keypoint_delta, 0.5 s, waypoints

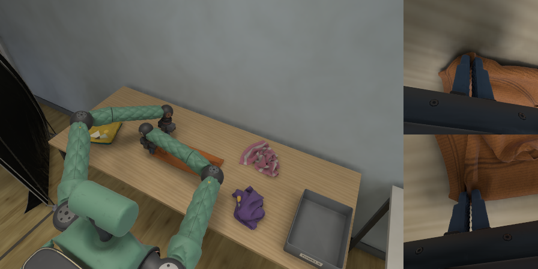R -308 1305 1176, 4 100 7, 88 0 -47, 5. L -224 1305 1317, -5 100 -8, 88 1 -47, 5. Base. Camera 1332, 1 70 72, 100 -1 0

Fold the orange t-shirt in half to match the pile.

R543434476478497513486502509 L542435478484501508477496512 B500500500
